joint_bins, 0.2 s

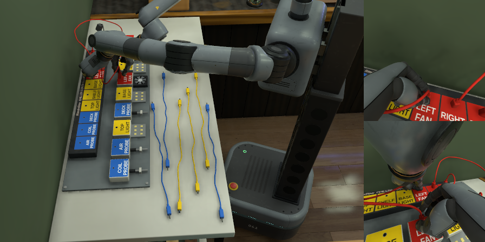R joints 115 15 -115 61 -88 35 -75, 655 189 78, 12 47 -87, 97 -25 -1, 19, tips 17 29 124, 25 65 125, 6 65 125, -13 40 66. L joints 95 52 -107 58 -90 46 -76, 776 215 65, 34 -43 -84, -52 -83 21, 0, tips 13 -39 125, 24 -59 127, 6 -46 122, -14 -43 56. Torso joints 561. Base. Camera 31 1182 1040, 23 -63 -74, -94 -35 0

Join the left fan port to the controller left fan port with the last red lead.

128 128 128 128 128 128 128 23 128 129 128 128 126 127 128 126 128 128 128 128 128 128 128 128 128 128 128 0 128 128 128 128 128 128 128 128 128 128 128 128 128 128 128 128
